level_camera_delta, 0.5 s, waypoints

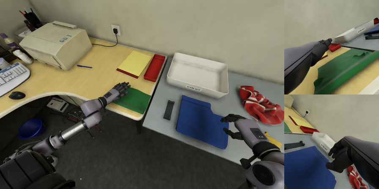R 383 489 133, -1 92 40, -1 -40 91, 22, tips 15 28 124, 22 66 126, 5 65 125, -12 66 121, -32 66 110. L -129 628 354, 45 85 28, -48 49 -73, 29, tips 55 -104 74, 30 -143 97, 5 -153 102, -20 -144 98, -44 -122 85. Base. Camera 676, 0 85 52, 100 0 0

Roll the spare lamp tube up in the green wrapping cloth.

R500500500500500500501t500500500i500500500m500500500r500500500l500499500 L553542424498484484501t500500500i500500500r500500500l500500500 B500500500
